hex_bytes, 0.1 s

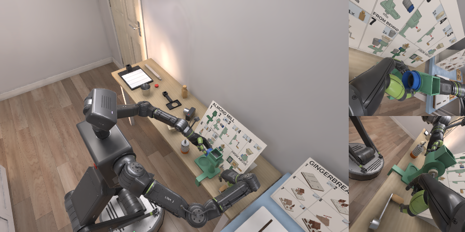R 275 1090 466, 0 100 -1, -58 1 81, 27, tips 15 18 124, 15 76 126, 6 43 74, -10 41 66, -21 39 59. L 192 1020 627, 42 18 -89, -63 -65 -42, 45, tips 15 -15 124, 24 -76 125, 6 -74 126, -10 -43 56, -22 -42 51. Base. Camera 1166, 0 75 67, 100 0 0

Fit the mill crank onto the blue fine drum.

8008058A8800800800B79800800800800800800800800800800800800800800800800800800800800800AE9800800800800800800800800800800800800800800800800800800
